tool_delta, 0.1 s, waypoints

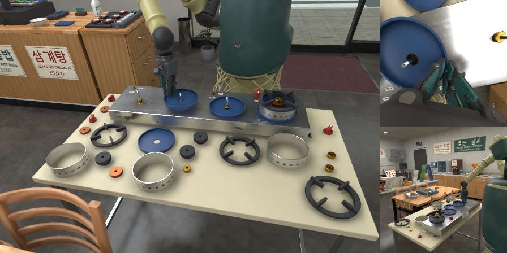R -125 546 952, 0 100 1, -73 -1 69, 8. Base. Camera 665, -4 62 78, 100 6 0

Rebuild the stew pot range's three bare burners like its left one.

R500500521500500500492 B500500500
